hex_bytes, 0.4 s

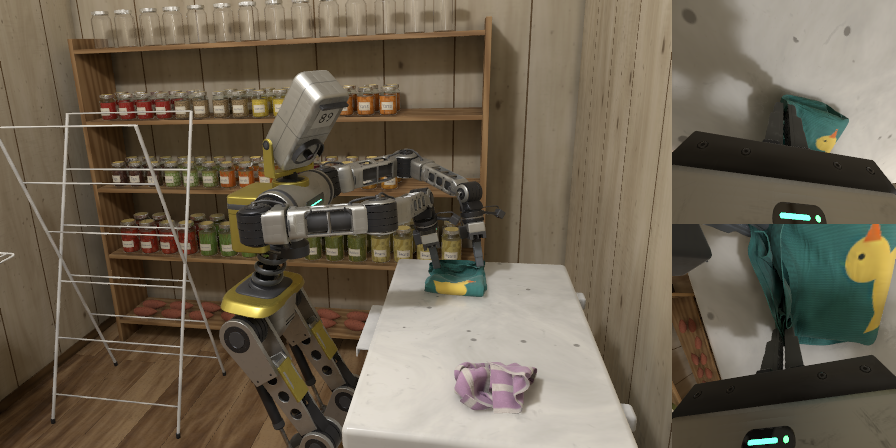R 269 635 1601, 23 97 7, -8 9 -99, 5. L 396 635 1595, 11 96 -27, -9 -26 -96, 5. Base. Camera 1535, -1 30 95, 100 4 0

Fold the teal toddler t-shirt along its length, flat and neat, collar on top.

7808787EA7A67EB5DBFFF76778D7DE7C3876603F07800800800
